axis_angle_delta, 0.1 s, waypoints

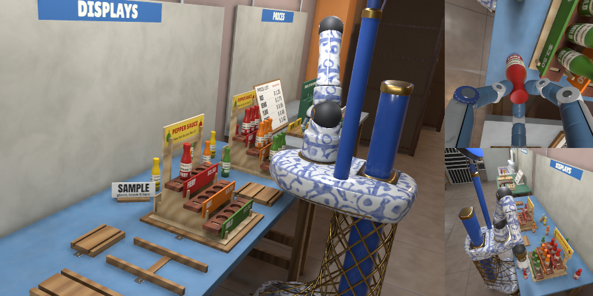R 204 -354 183, 13 -4 -99, 96 -24 14, 19, tips 0 -18 146, 15 9 146, -15 9 146. Base. Camera -299 1527 715, 43 -84 -32, -87 -48 9

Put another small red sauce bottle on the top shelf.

position: 0.8 1.9 2.4; rotation: 0.23 0.60 -0.77 0.3; gripper: 0.4; thumb: 0.0 0.9 -0.4; index: -1.2 -0.7 -0.6; middle: 1.2 -0.6 -0.6
base: 0.0 -0.1 0.0
